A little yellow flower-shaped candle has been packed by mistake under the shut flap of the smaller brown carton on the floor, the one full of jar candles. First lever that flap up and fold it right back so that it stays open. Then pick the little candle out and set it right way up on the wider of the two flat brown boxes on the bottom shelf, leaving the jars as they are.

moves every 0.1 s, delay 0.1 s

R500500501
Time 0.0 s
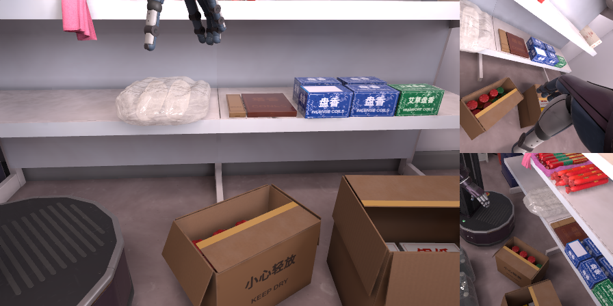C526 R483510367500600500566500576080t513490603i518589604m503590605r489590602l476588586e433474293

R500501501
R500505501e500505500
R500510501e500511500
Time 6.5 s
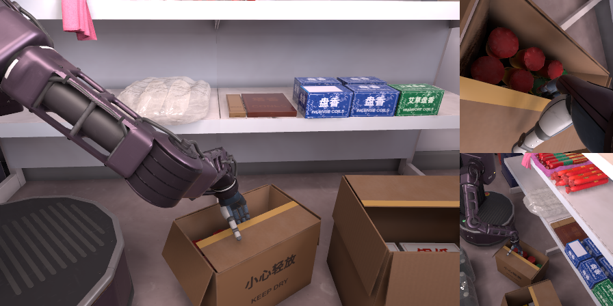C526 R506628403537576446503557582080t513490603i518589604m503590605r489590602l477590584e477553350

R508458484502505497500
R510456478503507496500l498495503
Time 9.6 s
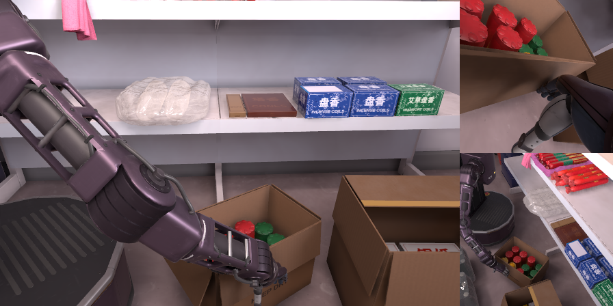C526 R521648375507599490539506592080t513489603i517589604m503590605r490590602l477586587e469556336

R503484500501501498500t500506501i500494501m500493500r500493500l500495503
R506468500502502496500t500512501i500488501m500488500r500488500
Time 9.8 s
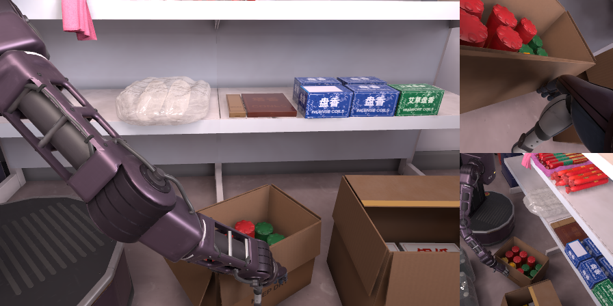C526 R521648375507599490539506592080t513489603i517589604m503590605r490590602l477586587e469556336

R509454500503503494500t500508501i500494501m500489500r500489500
R508452501503503494500t500506500i500496500m500495500r500495500l500497501
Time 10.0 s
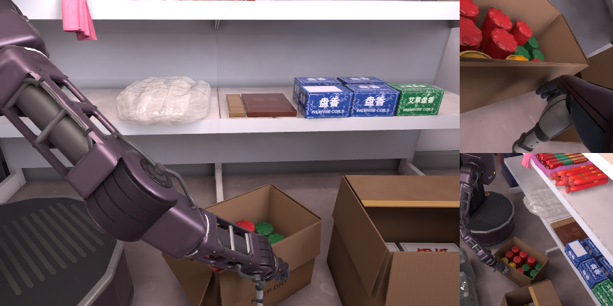C526 R522643375509599491541504591076t513495604i517583606m503584605r490584602l477582589e471551331

R505462504503502496500t500505501i500499500r500498500l500498501
R500477507502501498500t501520500i500489500m500496500r500499500
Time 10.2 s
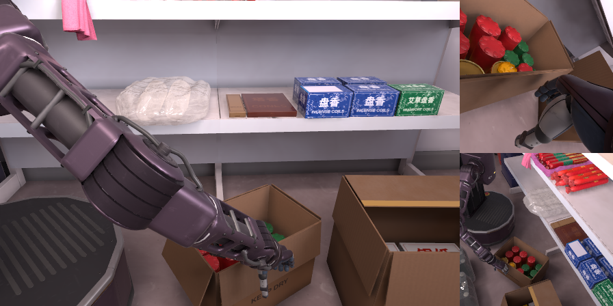C526 R524634375514599493543500590067t513499605i517580606m503579605r490579602l477580590e475542327

R496488512502500500500t500506500i500499500m500498500e514480508
R498489509501500499500t501518499i500492501m500494500e516477511
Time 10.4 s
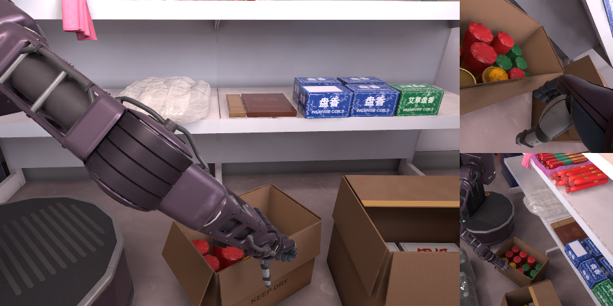C526 R525629376515599495543498590060t513504605i517577606m503578605r490578602l477579590e477536326

R499488507501501498500t499490499i500504499m500501500
R499489504
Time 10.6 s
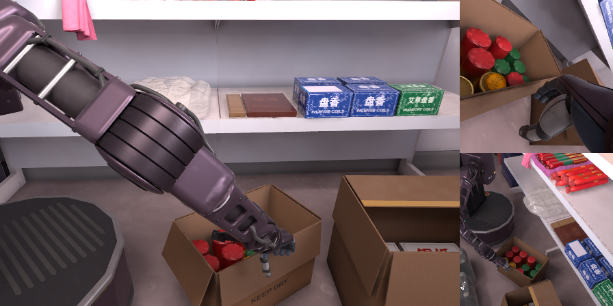C526 R524626378516599496543497590051t513511605i517575606m504576605r490578602l477579590e481531329

R498489506500501499500
R497489511i500502500
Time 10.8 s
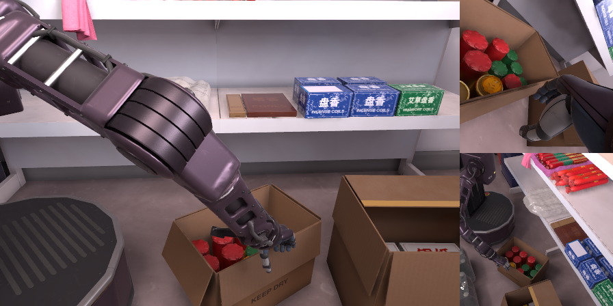C526 R524624379517599497544495590055t513508605i517575605m504576605r490578602l477579590e482528330

R492491527
R486493541500500500500
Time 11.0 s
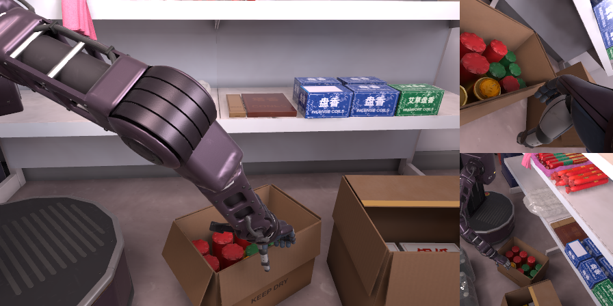C526 R524622380518598497545495589062t512502604i517577605m503577605r490578602l477579590e484525331

R485495547
R486497542
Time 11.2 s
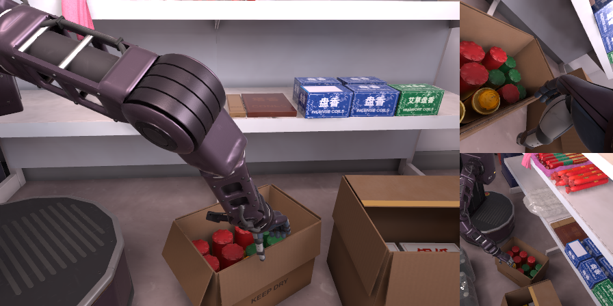C526 R521621388518598497544495589063t512502604i517577605m503577605r490578602l477579590e487523336

R489498533
R491498523
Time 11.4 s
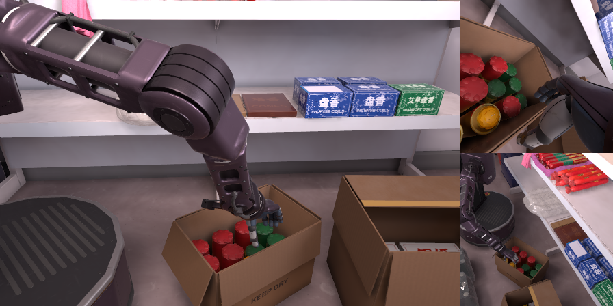C526 R519620396518598497544495589063t512502604i517577605m503577605r490578602l477579590e489522343

R496499512
hold
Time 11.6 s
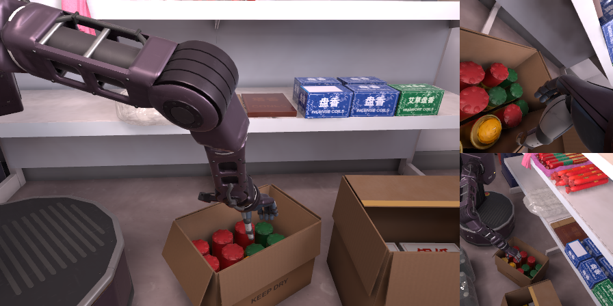C526 R517620401518598496545495589063t512502604i517577605m503577605r490578602l477579590e490521346

hold
R499499500
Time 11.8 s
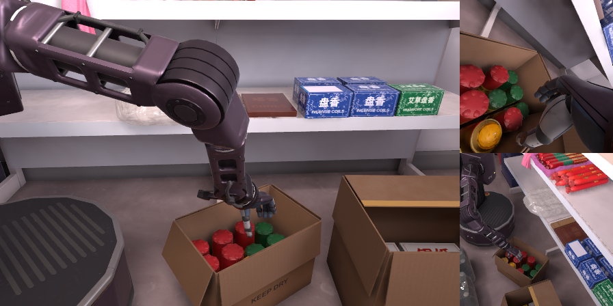C526 R516620403518598497545495589063t512502604i517577605m503577605r490578602l477579590e490522348

hold
R498507498500498499500
R497520494500494499500
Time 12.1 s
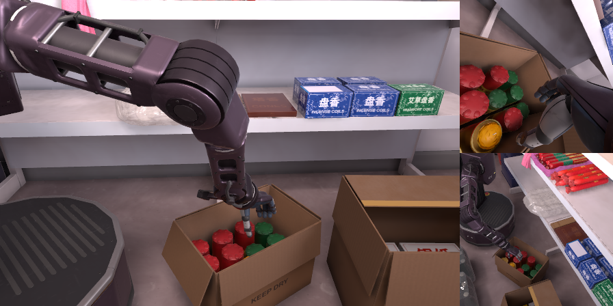C526 R516620403518598497544495589063t512502604i517577605m503577605r490578602l477579590e490521348

R495533491500490500500
R494538490501488500500
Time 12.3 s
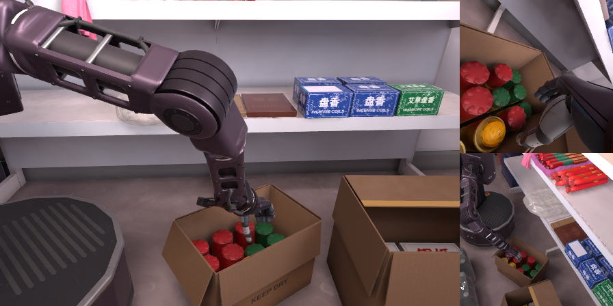C526 R516625401518598498540495592063t512502604i517577605m503577605r490578602l477579590e490524347

R493538490501489500500e478546485
R495532491500492499500
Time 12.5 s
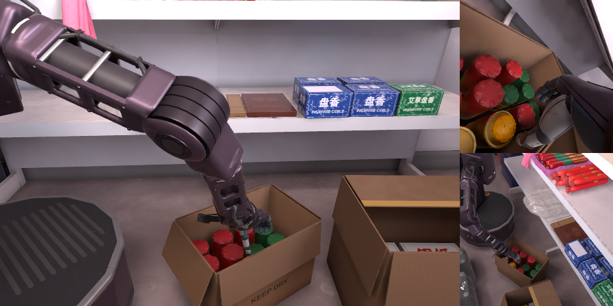C526 R515633400518598500532494595063t512502604i517577605m503577605r490578602l477579590e487532346

R497526491499495499500e480533492
R498522495499496499500e491520506
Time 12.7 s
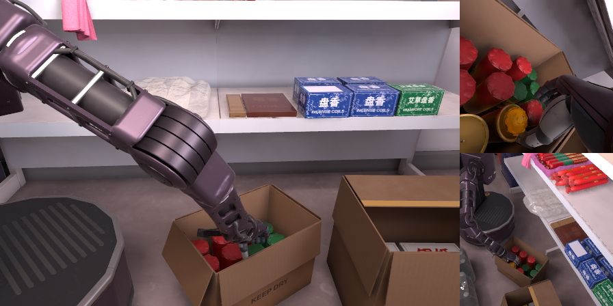C526 R514639398518598500528494596063t512502604i517577605m503577605r490578602l477579590e483540343

R499519497
R499516501
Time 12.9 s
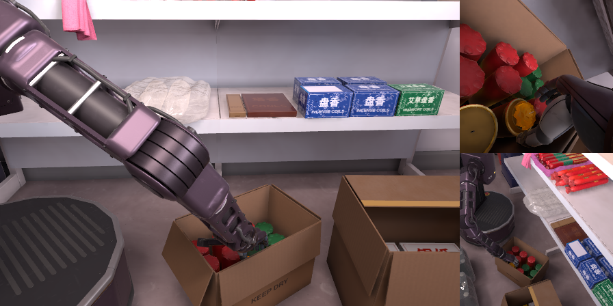C526 R513643396519598500525495597063t512502604i517577605m503577605r490578602l477579590e480545343

R499509501501500500500
hold
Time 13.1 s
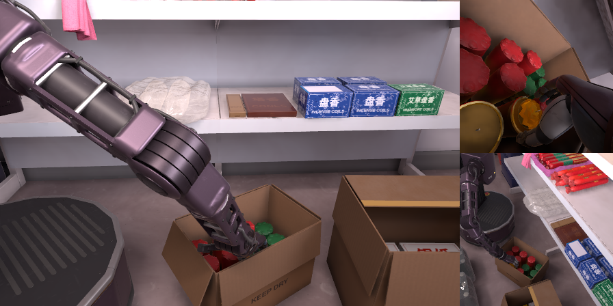C526 R513647396519598500525495597062t512502604i517577605m503577605r490578602l477579590e480547346

hold
hold
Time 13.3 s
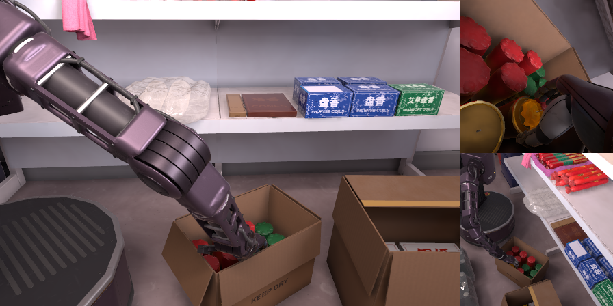C526 R513647397519598501525494597063t512502604i517577605m503577605r490578602l477579590e480547347

hold
hold
hold
R499500500
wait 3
Rt500510500i500492500m500492500r500492500l500494502
Rt500513500i500488500m500488500r500488500l500489501
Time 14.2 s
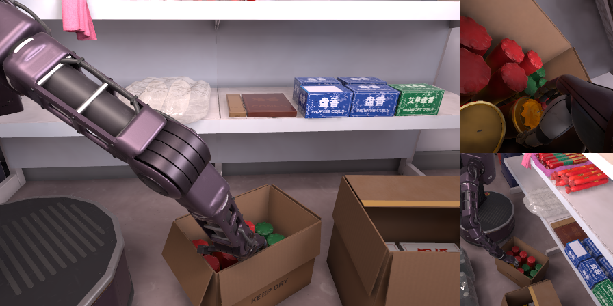C526 R513647397519598501525494597062t512502604i517577605m503577605r490578602l477579590e480547347

Rt500513500i500489500m500488500r500488500l500489501
Rt500502500i501500500m500499500r500494500l500494500
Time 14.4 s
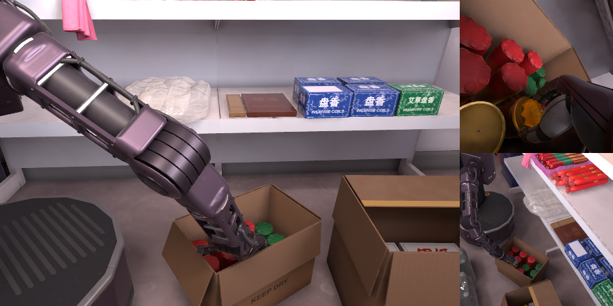C526 R513647397519598501525494597045t512511604i517568605m504569605r490569602l477571592e480547347

Rt501506500i500498500m500499500r500495500l500496500
Rt501511498i500495499m500498499
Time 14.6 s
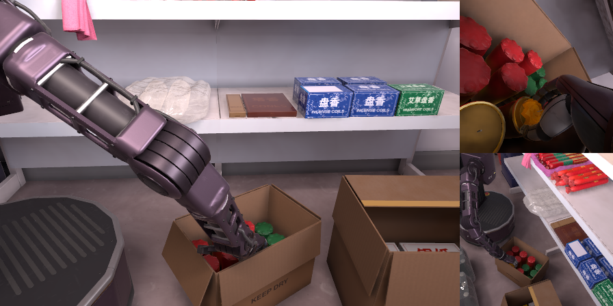C526 R513647397519598501525494597043t512512604i518568606m503568605r490566602l477567592e480547347

Rt501516498i500492499m500495499
Rt501513498e498502497
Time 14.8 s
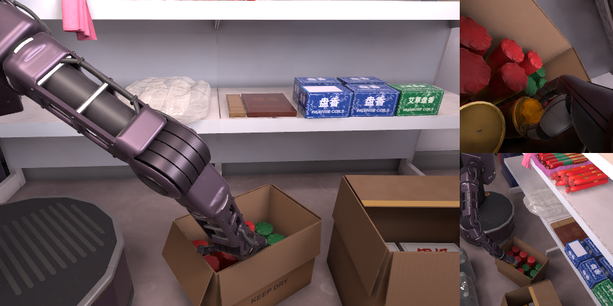C526 R513647397519598501525494597039t513515604i518567605m503567605r490563602l477565592e480547347

Rt500514498i500491499m500494499r500498500l499498500e495504495
Ri499490499l499497500
